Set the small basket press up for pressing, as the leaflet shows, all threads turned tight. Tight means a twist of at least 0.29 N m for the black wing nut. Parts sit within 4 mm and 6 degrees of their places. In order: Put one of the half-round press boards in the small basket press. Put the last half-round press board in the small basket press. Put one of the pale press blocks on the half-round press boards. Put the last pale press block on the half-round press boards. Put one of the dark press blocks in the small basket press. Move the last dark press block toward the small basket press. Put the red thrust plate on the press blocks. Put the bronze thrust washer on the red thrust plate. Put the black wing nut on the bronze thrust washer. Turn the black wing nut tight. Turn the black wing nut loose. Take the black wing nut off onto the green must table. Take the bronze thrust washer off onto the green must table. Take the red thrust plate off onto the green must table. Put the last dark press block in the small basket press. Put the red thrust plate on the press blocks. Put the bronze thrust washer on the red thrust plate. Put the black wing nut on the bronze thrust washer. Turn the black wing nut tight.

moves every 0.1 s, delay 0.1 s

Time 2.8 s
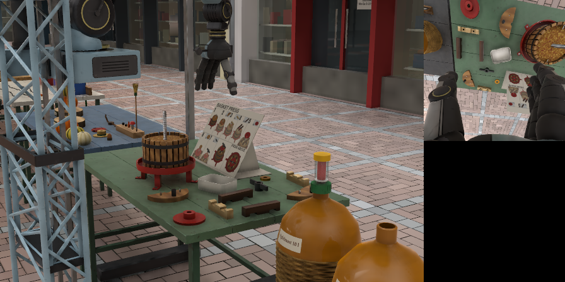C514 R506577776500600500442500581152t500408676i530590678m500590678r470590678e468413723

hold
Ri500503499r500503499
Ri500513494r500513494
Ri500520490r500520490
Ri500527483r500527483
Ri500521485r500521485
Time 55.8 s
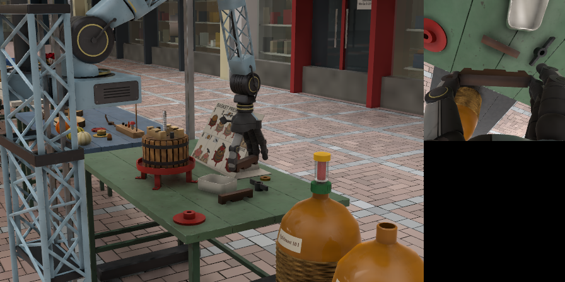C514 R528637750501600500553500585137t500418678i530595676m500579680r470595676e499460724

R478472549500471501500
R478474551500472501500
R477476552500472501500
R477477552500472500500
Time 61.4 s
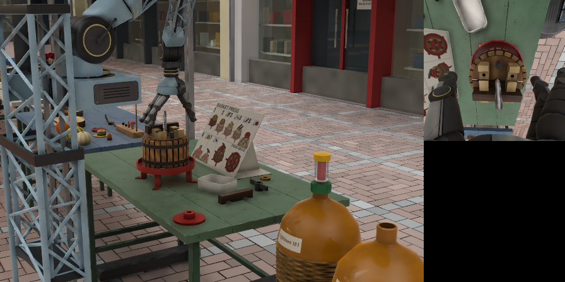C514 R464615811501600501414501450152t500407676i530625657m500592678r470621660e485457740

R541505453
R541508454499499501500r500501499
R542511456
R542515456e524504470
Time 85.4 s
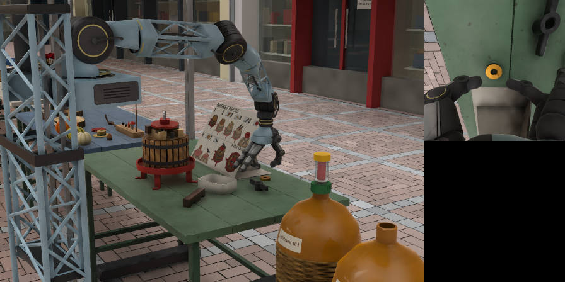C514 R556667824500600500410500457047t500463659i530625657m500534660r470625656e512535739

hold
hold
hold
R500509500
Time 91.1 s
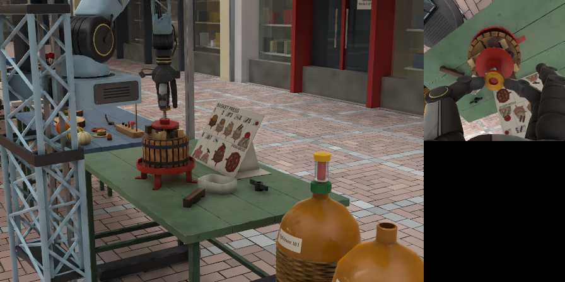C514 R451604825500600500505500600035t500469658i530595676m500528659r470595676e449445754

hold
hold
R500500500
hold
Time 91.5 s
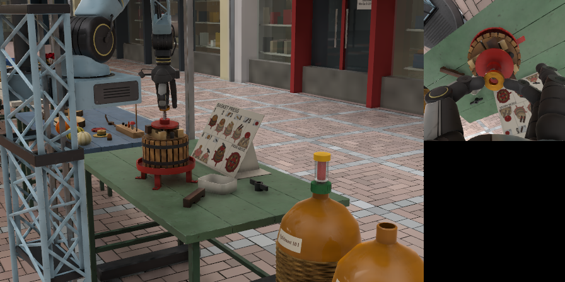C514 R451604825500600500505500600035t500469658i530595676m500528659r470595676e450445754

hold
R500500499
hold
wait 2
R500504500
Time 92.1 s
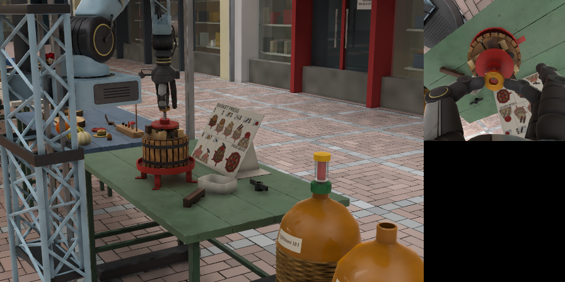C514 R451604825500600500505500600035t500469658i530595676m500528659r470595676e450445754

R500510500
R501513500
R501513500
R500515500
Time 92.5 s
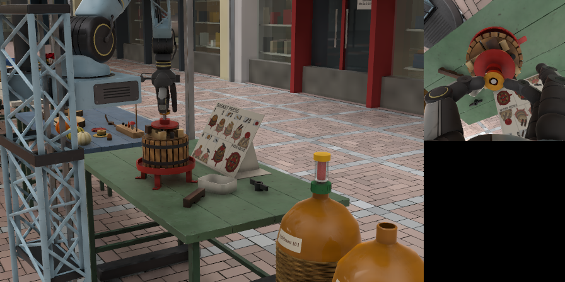C514 R451610825500600500505500600035t500469658i530595676m500528659r470595676e450448757

R500517500t500507496m500492498
R500512500
hold
hold
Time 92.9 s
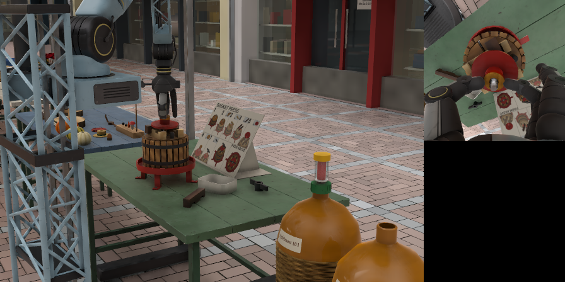C514 R451614825500600500505500600035t500469657i530595676m500528660r470595676e450451759

R500502500t500505501i500502499m500494500r500501499
Rt500492513i500509495m500508512r500509496
Rt500468522i500519489m500534520r500520489
Rt500446518i500520488m500549516r500520487
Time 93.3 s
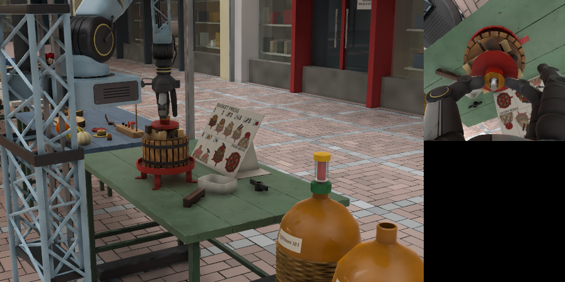C514 R451614825500600500505500600057t500460670i530603672m500540673r470604672e450451759

Rt500450507i500521485m500545506r500519486
Rr500513490
Rt500486497i500508494m500514498r500507495
Rt500493498m500508498r500503497
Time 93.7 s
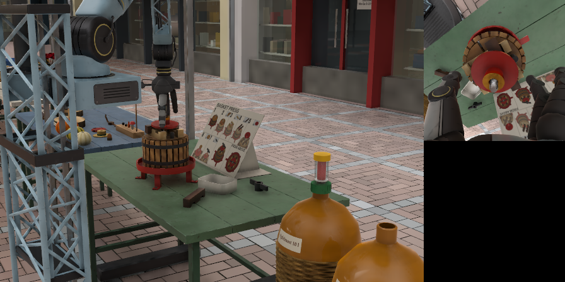C514 R451615825500600500505500600148t500412678i530623658m500584680r470623658e450451759

Rr500501499
R504497499500501500500t500498499m500502499
R511492497500503500500
R522487494500507500500t500503500m500497500
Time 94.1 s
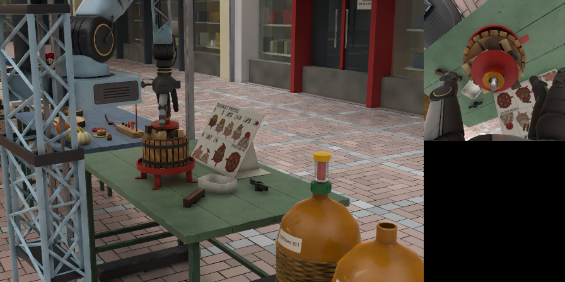C514 R453613825500600500507500600152t500408676i530625657m500589678r470625657e451450758

R534484491500511500500t500506500m500493500
R546485488500515500500t500509500m500491500e522492481
R555488485500517500500t500510499m500490499e526495480
R560493482500518500500t500509499m500490500e525498483
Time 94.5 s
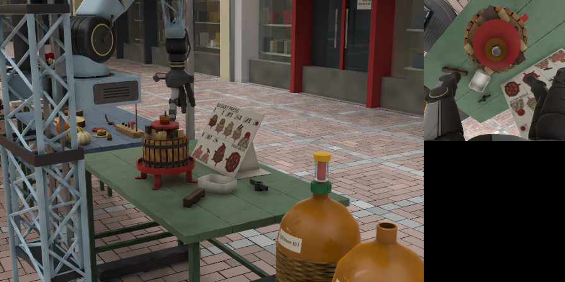C514 R472607820500600500528500596138t500418677i530625657m500579678r470625657e459447750

R560499481500519500500t500508499m500490500
R559506481500519500500t500507500m500490500
R559512481500518500500t500507500m500489500
R557518480500517500500t500507500m500489500
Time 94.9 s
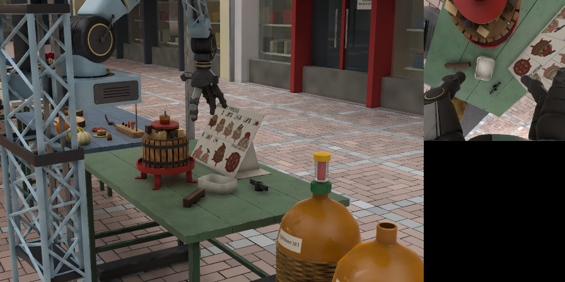C514 R495608812499600500551500586119t500426676i530625657m500568678r470625657e468448746

R554523480500516499500t500507500m500489500
R551529479500516499500t500508500m500489500
R549534480500515499500t500508500m500489500
R546538480500513499500t500509500m500488500
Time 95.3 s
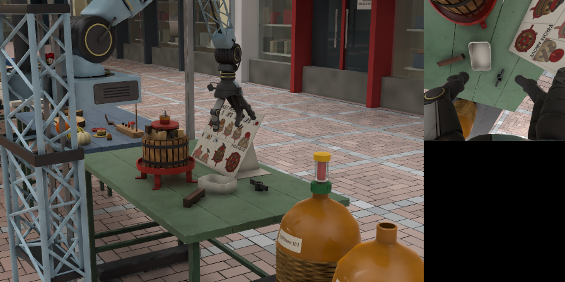C514 R521621803499600500572501569094t500435676i530625657m500553678r470625657e483461745

R542542481500512499500t500509499m500488500
R537546482501511499500t500509499m500488500
R534549482501510499500t500509500m500495500
R529550483500509499500t500509500m500496500
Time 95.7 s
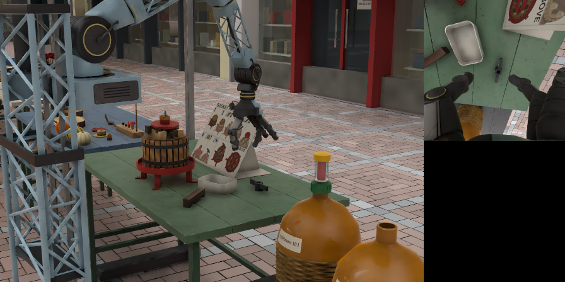C514 R538641795499600500583501556072t500445676i530625657m500540678r470625657e495478745

R523549485500507499500t500510500
R516541490501505499500t500511500
R510530492t500502500m500496499
R505517495501501499500t500509499i500497502m500484497r500495504
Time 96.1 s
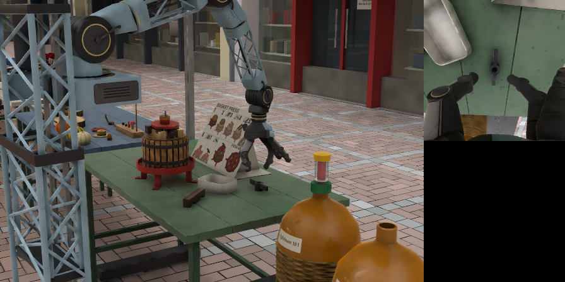C514 R546659790499600500587501549059t500455676i530625657m500538678r470625657e502493745

Rt500502500i500500499m500500501r500500501
R500501500t500505500i500501499m500504501
R500500500500500500500
hold
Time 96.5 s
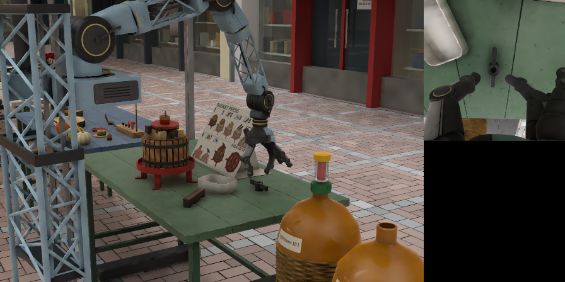C514 R547661789500600500588500548054t500459676i530625657m500536678r470624657e503495745

hold
hold
R500499500
R499498500
hold
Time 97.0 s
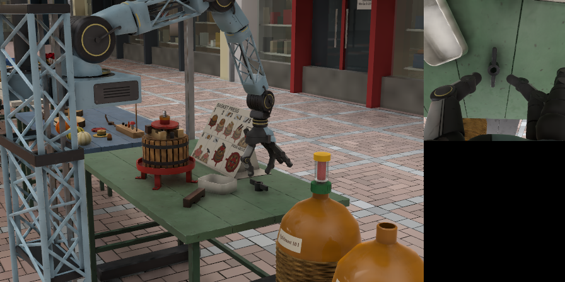C514 R546660789500600500588500548054t500460676i530625657m500537678r470624657e502494745

hold
hold
R500509500
R500518500t500501500m500498500
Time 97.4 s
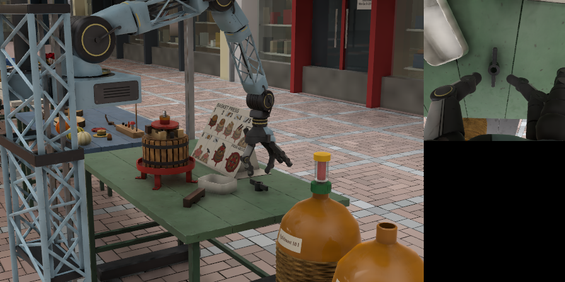C514 R546661789500600500588500548054t500460676i530625657m500537678r470624657e503496746

R499523500t500505500m500495500
R499523500m500495500
R500521500t500505500m500495500
R500518500t500501500m500498500
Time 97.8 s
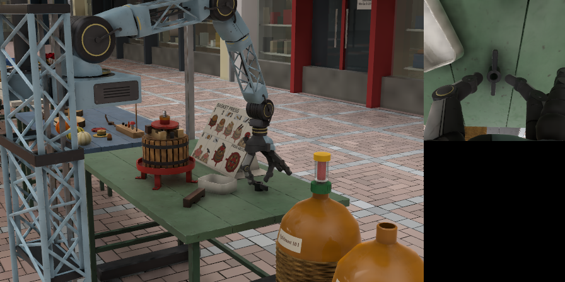C514 R546671789499600500588500548045t500464676i530625657m500532678r470624657e504504747

R500509500t500507499i500497503m500490498r500498502
Rt500501500i500500499m500499500r500501500
R500499500t500503499i500499500m500496499
Rt500501501i500501499m500500501
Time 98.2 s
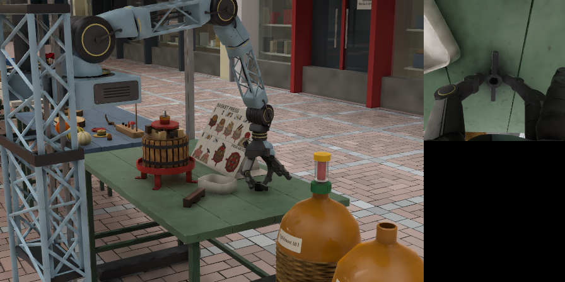C514 R546674789500600500588500548037t500467675i530621660m500528677r470625657e504506747

Rt500504501m500496501
Rt500507501
Rt500505500m500495500
Rt500502500m500500499
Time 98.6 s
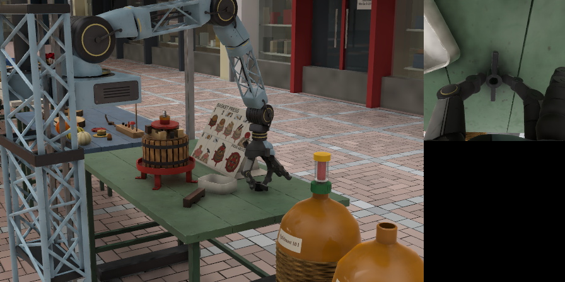C514 R546674789500600500588500548031t500471676i530622659m500526679r470623658e504506747

Rt500509497i500501499m500485495r500499500
Rt500518493i500497502m500471488r500496503
Rt500525490i500493506m500462482r500493506
Ri500492506r500494505
Rt500525490i500494504r500495504
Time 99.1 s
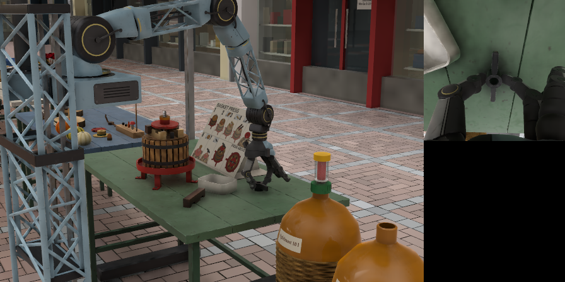C514 R546674789500600500588500548027t500473676i530616665m500523678r470615665e504506747

Ri500495504r500495504
Ri500493505
Ri500493505r500497502
R500498500i500497502r500499501
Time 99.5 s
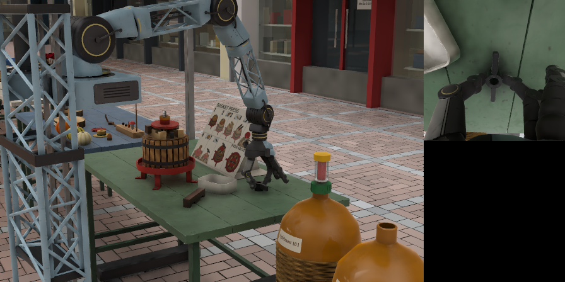C514 R546674789500600500588500548027t500473676i530608670m500523678r470609670e504506747

R500492500i500501499
R498485501
R492478503500498500500
R484472506500497500500
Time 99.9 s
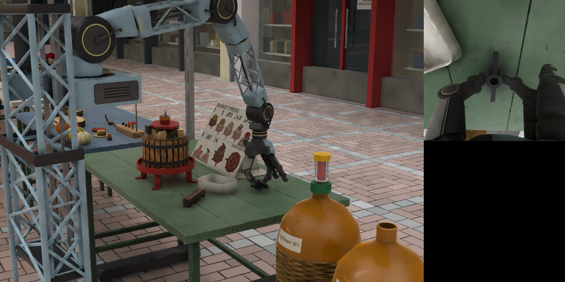C514 R545670790500600500587500549027t500473676i530604673m500523678r470608670e503501747

R475463509500496500500
R468455511499495500500
R463451513499494500500
R462451514499493501500
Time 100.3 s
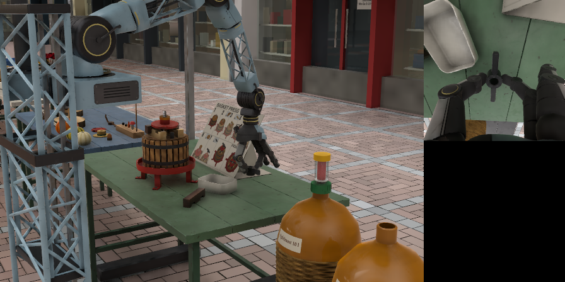C514 R534653794501600500584499555027t500473676i530603673m500523678r470608670e493483750

R461451514499493501500
R461451514500493501500e473458497
R459452515500493501500e473460495
R459453516499492501500e471462496
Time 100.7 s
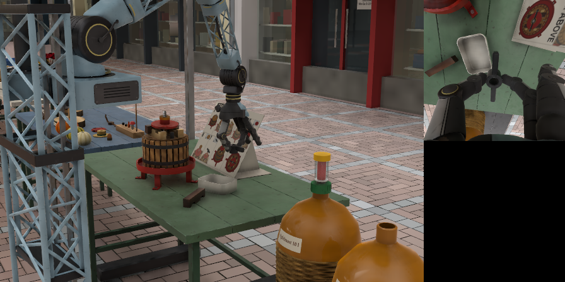C514 R519635799500600501578499562027t500473676i530603673m500523678r470608670e484468750

R459454516499492500500e469464496
R457455517500492500500e468466495
R455457517500492501500
R453460517499491501500
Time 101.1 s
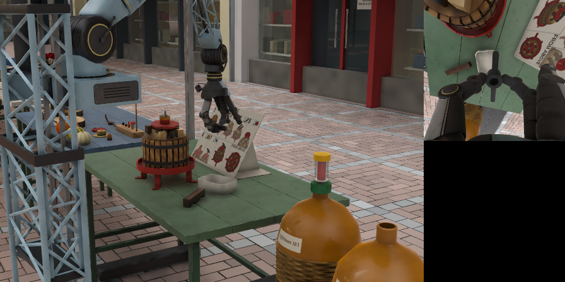C514 R498613807501600501569499572027t500473676i530603673m500523678r470608670e466448747

R451464519499490501500
R448468521500489501500
R446474521500488500500
R446481521499488500500
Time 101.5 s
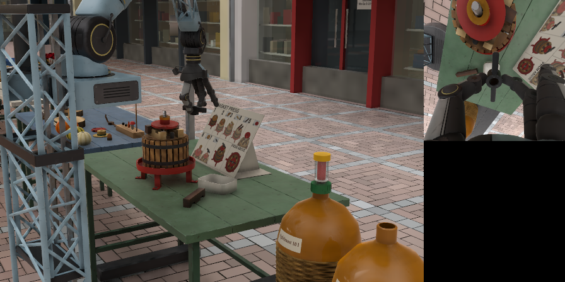C514 R476598815500600501557499582027t500473676i530603673m500523678r470608670e453439746

R448491521499488501500
R454499519500489501500
R466504513500491500500
R478506509500494500500
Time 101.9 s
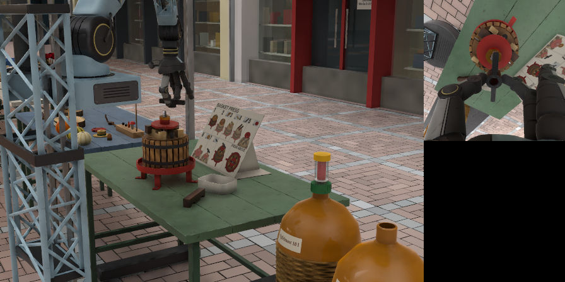C514 R455596823500600500542500591027t500473676i530603673m500524678r470608670e444439751

R489504504
hold
hold
hold
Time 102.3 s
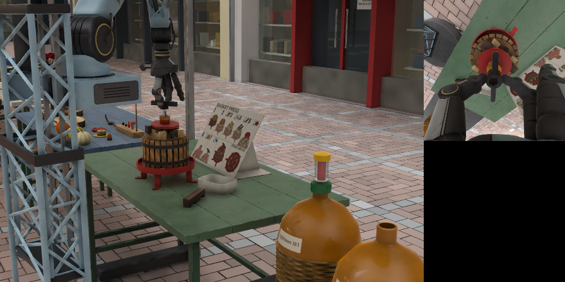C514 R451597825500600500539500592027t500473676i530603673m500524678r470608670e443440752

hold
R500503500
R500507500
R500508500
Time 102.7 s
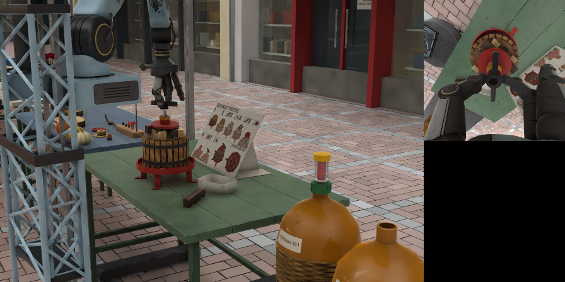C514 R451598825500600500539500592027t500473676i530603673m500524678r470608670e443440752

R500506500500501500500
R500503499500506500500
R500501499500512500500
R500499500500523500500
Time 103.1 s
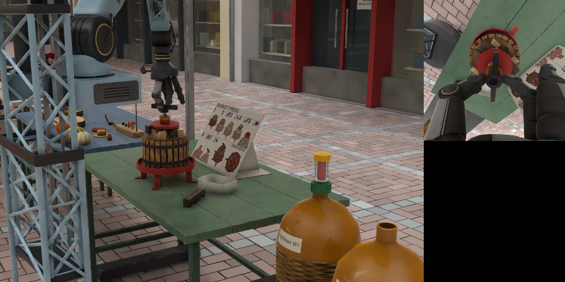C514 R451601825500600500545500589027t500473676i530603673m500523678r470608670e442442754

R500499500500533500500
R500499500500536500500
R500499500500535500500
R500499500500528500500
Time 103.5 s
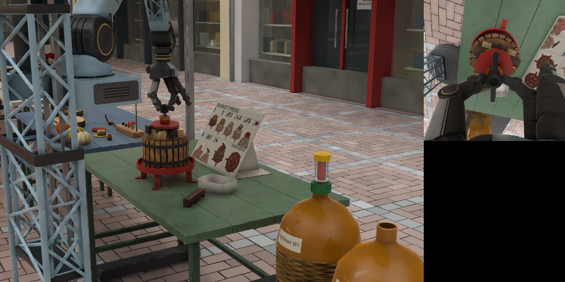C514 R451601825500600500577500564027t500473676i530603673m500523678r470608670e437442756

R500499500500519500500
R500499500500510500500
hold
hold
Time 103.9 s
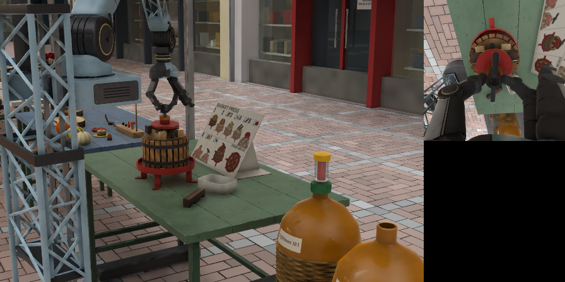C514 R451601825500600500593500537027t500473676i530603673m500523678r470608670e433441757

R499500500t500519493m500471488r500499500
Rt500512498i500502499m500476493r500497502
Rt500485507i500501499m500504504r500492504
Rt500453506i500495502m500535507r500490505
R499501499t500439500i500488505m500554503r500486506
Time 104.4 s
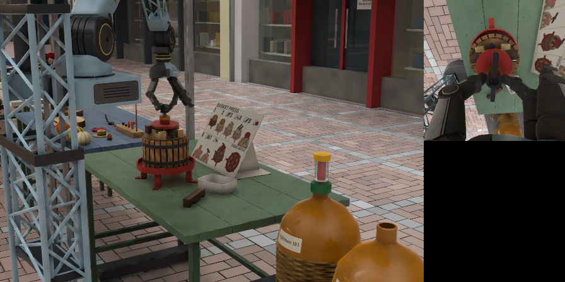C514 R451601825500600500593500537029t500471678i530604673m500524679r470605672e433441757

Rt500449494m500555496
Rt500473493i500493502
Rt500488496i500497501m500519495
Rt500493497
